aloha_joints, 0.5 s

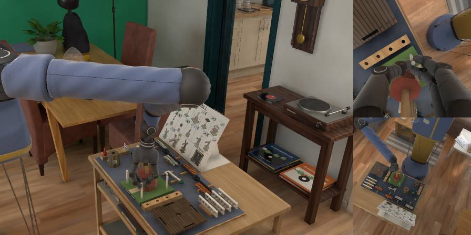R joints 91 40 -124 114 -60 -6 18, 586 -218 110, -11 1 -99, -79 60 10, 0, tips 0 -12 176, 15 11 178, -15 5 176. Torso joints 919. Base. Camera -174 -1420 1126, 55 71 -44, 80 -60 4
[1.587, 0.693, -2.164, 1.998, -1.052, -0.113, 0.320, 0.00, 0.000, -0.012, 0.176, 0.015, 0.011, 0.178, -0.015, 0.005, 0.176, 0.919, 0.000, 0.000, 0.000]

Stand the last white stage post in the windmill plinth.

[1.567, 0.689, -2.166, 1.982, -1.041, -0.126, 0.308, 0.00, 0.000, -0.007, 0.174, 0.015, 0.003, 0.175, -0.015, 0.005, 0.176, 0.919, 0.000, 0.000, 0.000]
